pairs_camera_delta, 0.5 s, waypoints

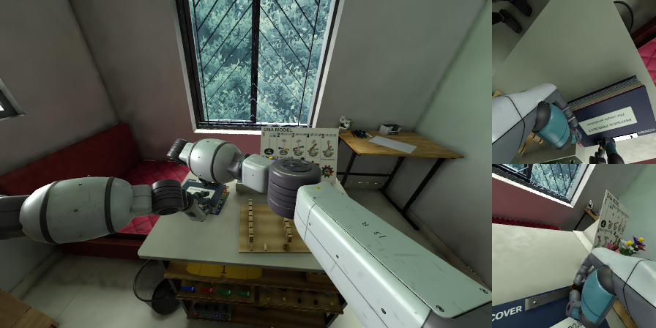R -163 99 819, 0 85 53, 83 -30 48, 3, tips 25 42 133, 27 76 135, 9 56 78. L -168 146 706, 25 -28 93, -19 -95 -24, 0, tips 22 -43 153, 24 -73 155, 9 -54 93. Base. Head 0 32. Camera 574, 0 -85 -53

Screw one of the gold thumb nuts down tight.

R: position x=+2 y=-1 z=+3 rotation rx=-0.4 ry=-24.1 rz=-15.2 grip=+4 thumb thumb_x=+0 thumb_y=-3 thumb_z=+0 index index_x=+0 index_y=+2 index_z=+1 middle middle_x=+0 middle_y=+0 middle_z=+0 | L: position x=-1 y=+6 z=+5 rotation rx=-0.1 ry=+0.1 rz=+0.3 grip=+8 index index_x=-2 index_y=-15 index_z=+2 middle middle_x=+0 middle_y=+0 middle_z=+0 | head pan=-0.1 tilt=+0.2
